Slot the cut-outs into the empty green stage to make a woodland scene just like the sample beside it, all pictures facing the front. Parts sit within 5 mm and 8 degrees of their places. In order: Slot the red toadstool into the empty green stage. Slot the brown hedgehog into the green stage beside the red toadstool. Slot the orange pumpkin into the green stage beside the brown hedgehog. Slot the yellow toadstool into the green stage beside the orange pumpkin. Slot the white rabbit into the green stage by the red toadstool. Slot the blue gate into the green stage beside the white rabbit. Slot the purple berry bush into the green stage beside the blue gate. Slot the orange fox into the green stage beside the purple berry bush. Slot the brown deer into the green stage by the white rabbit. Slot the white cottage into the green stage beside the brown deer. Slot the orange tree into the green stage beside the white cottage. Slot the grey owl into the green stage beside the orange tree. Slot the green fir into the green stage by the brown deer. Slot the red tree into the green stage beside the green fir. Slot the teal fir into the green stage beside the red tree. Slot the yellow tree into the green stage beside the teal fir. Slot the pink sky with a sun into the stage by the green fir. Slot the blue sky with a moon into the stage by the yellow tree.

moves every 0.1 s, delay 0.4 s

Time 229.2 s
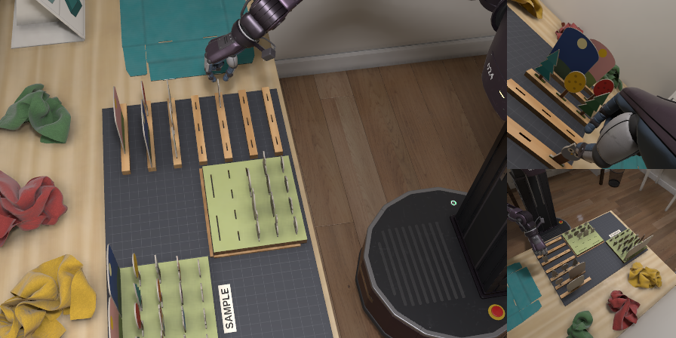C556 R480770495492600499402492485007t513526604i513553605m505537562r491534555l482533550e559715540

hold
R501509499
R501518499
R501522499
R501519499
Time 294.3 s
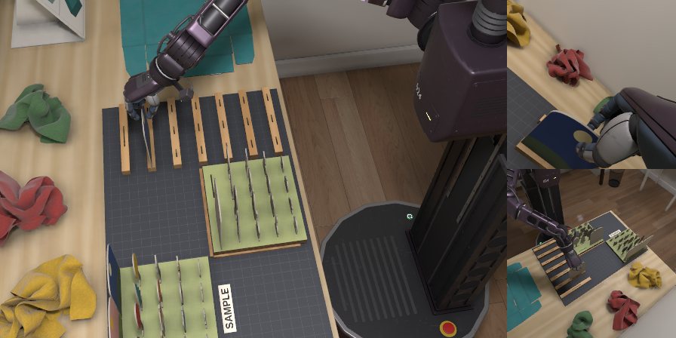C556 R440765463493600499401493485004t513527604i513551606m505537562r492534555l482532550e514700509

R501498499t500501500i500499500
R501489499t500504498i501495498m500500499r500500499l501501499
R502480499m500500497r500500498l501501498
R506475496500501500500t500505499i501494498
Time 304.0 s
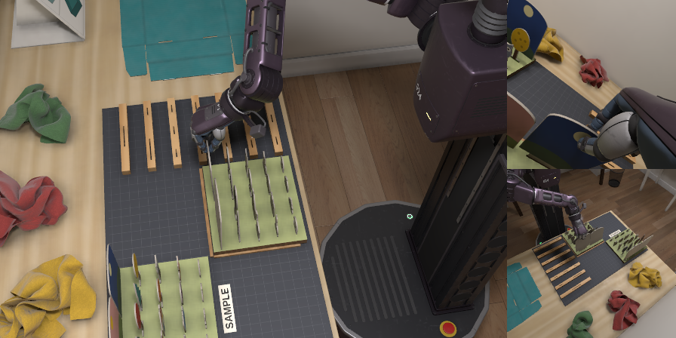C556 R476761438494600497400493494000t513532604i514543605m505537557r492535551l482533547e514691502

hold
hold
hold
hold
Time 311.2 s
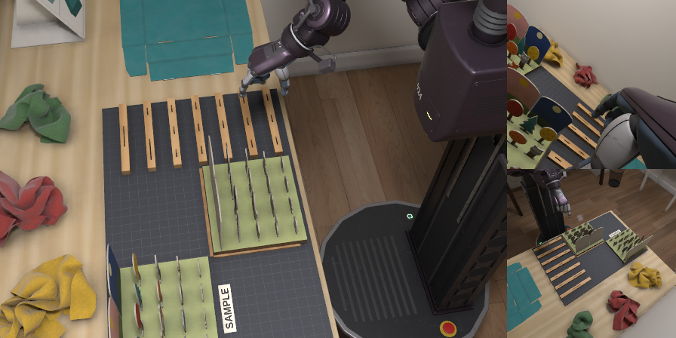C556 R505732451492600498401492486047t513499605i513579605m505537562r491534555l482533549e533665518

hold
hold
hold
hold
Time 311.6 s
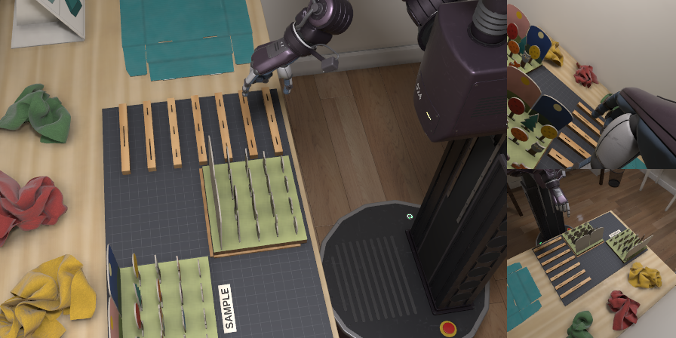C556 R506732451493600499401492486047t513499605i513579605m505537562r491534555l482533549e534664518

hold
hold
hold
hold
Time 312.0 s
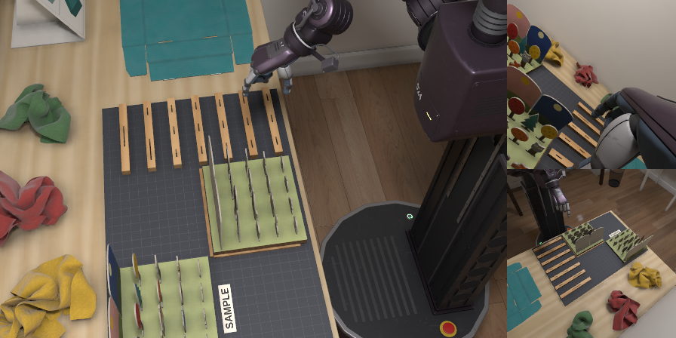C556 R506732451493600499401493486047t513499605i513579605m505537562r491534555l482533549e534664518

hold
hold
hold
hold
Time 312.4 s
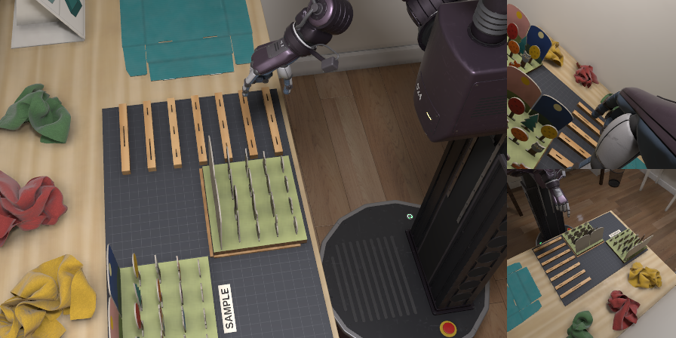C556 R506732451493600499401493486047t513499605i513579605m505537562r491534555l482533549e534664518

done
